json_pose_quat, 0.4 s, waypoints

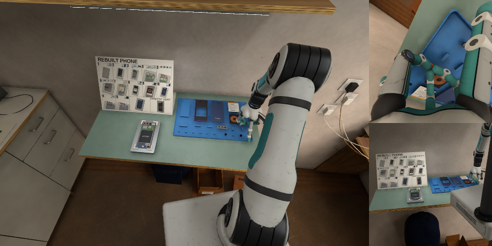R 552 -261 23, 1 2 -100, 55 83 2, 7, tips 0 -11 132, 109 -36 133, 7 9 133, -7 10 133, -109 -35 133. Base. Camera 16 172 817, 60 -10 -80, -17 -99 0
{"arm": {"position": [0.552, -0.261, 0.023], "rotation": [0.001, 0.289, 0.957, 0.008], "gripper": 0.007, "thumb": [0.000, -0.011, 0.132], "index": [0.109, -0.036, 0.133], "middle": [0.007, 0.009, 0.133], "ring": [-0.007, 0.010, 0.133], "little": [-0.109, -0.035, 0.133]}, "base": [0.000, 0.000, 0.000]}

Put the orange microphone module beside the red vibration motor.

{"arm": {"position": [0.537, -0.110, 0.050], "rotation": [0.003, 0.452, 0.892, 0.005], "gripper": 0.004, "thumb": [0.000, -0.010, 0.132], "index": [0.109, -0.036, 0.132], "middle": [0.006, 0.008, 0.132], "ring": [-0.006, 0.009, 0.131]}}
